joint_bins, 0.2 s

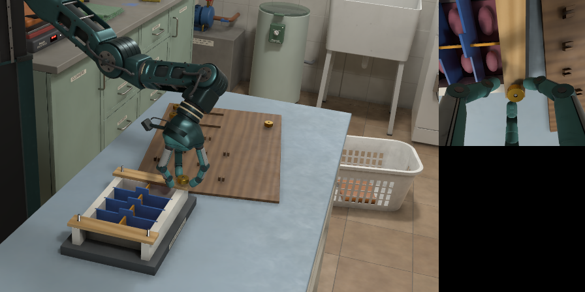R joints -8 56 42 -40 -108 -82, 630 6 88, 0 0 -100, 18 98 0, 43, tips 0 -30 152, 25 15 152, -26 15 153. Torso joints 700. Base. Camera 1449 -982 800, -53 73 -44, 79 61 8

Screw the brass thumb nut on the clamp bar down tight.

126 120 145 125 136 103 74 128 128 128 128 128 128 128 128 128 128 128 128 128
